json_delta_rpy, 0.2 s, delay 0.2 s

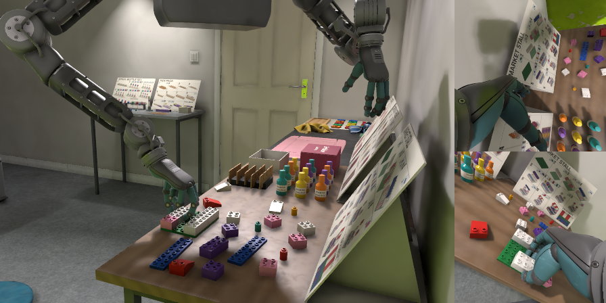R 251 -165 29, 0 2 -100, 71 71 2, 31, tips 14 22 124, 24 68 125, 6 68 125, -10 43 56. L 302 305 308, -46 0 -89, -89 0 46, 96, tips 15 12 123, 21 -106 124, 4 -106 125, -13 -107 122. Base. Camera 1121 -364 390, -91 34 -22, 34 94 2

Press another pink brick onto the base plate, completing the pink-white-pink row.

{"right": {"position": {"x": -0.3, "y": -0.2, "z": 8.3}, "grip": 0.43, "thumb": {"thumb_x": 0.1, "thumb_y": 1.2, "thumb_z": 0.0}, "ring": {"ring_x": 0.1, "ring_y": -0.7, "ring_z": 3.2}}}
